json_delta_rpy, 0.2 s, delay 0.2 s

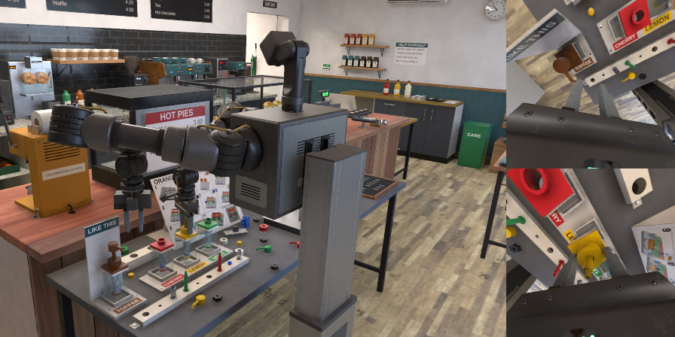R 475 49 159, 0 0 -100, 97 -26 0, 49. L 403 322 273, 0 1 -100, -63 -78 -1, 28. Base. Camera -675 1013 856, 62 -73 -29, -75 -66 3

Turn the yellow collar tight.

{"right": {"position": {"x": 0.3, "y": 0.1, "z": 0.5}, "rotation": {"roll": 0.0, "pitch": 0.0, "yaw": 23.9}}}
